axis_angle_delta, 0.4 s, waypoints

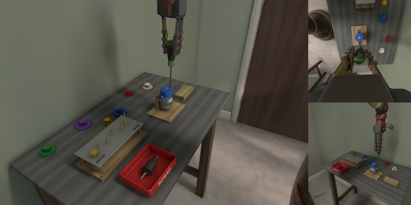R 617 -359 266, 0 0 -100, 96 -28 0, 32. Camera 440 419 550, 26 -80 -55, -96 -29 -3

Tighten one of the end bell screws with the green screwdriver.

position: 0.2 0.1 -0.4; rotation: 0.01 0.01 -1.00 44.5; gripper: 0.0
